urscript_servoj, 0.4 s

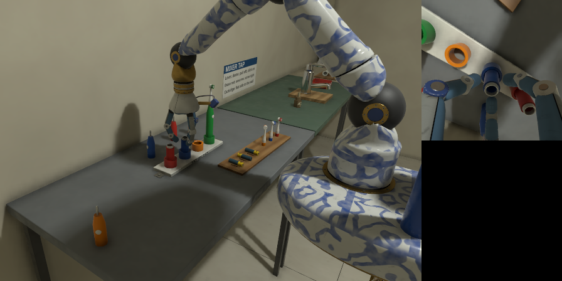R joints -5 38 -5 94 3 49 -91, 555 12 878, -2 -1 -100, 0 100 -1, 37, tips 0 -26 146, 23 13 146, -23 13 146. Torso joints 514. Base. Camera 40 739 1274, 46 -79 -41, -86 -51 4
servoj([-0.0888, 0.6567, -0.0831, 1.6487, 0.0572, 0.8553, -1.5906])
rq_move(189)
set_thumb([0.000, -0.026, 0.146])
set_index([0.023, 0.013, 0.146])
set_middle([-0.023, 0.013, 0.146])
set_torso([0.514])
set_base([0.000, 0.000, 0.0000])

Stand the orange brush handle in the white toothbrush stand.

servoj([-0.0598, 0.6236, -0.1198, 1.5599, 0.0743, 0.9785, -1.6554])
rq_move(188)
set_thumb([0.000, -0.026, 0.147])
set_index([0.023, 0.014, 0.146])
set_middle([-0.023, 0.014, 0.146])
set_base([0.000, 0.000, -0.0001])
